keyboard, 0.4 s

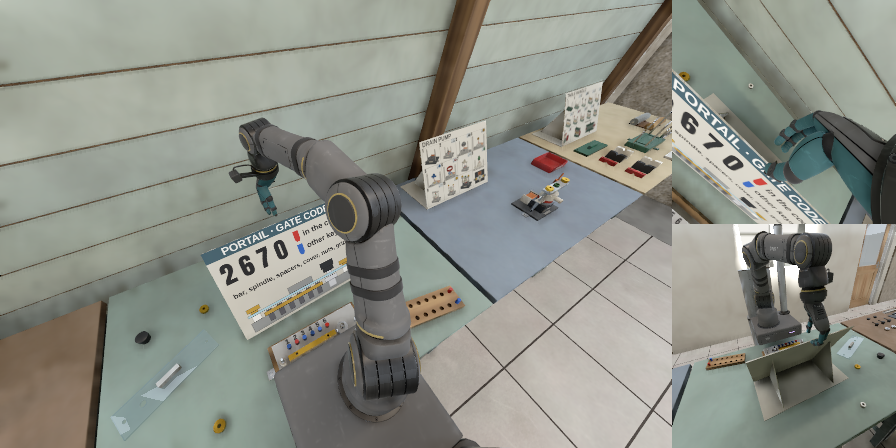R -177 465 477, 27 87 -42, -47 50 73, 26, tips 13 20 105, 20 59 105, 6 58 105. Base. Camera 762, 0 74 68, 100 0 0

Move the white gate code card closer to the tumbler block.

> d4 f14 s6 x1
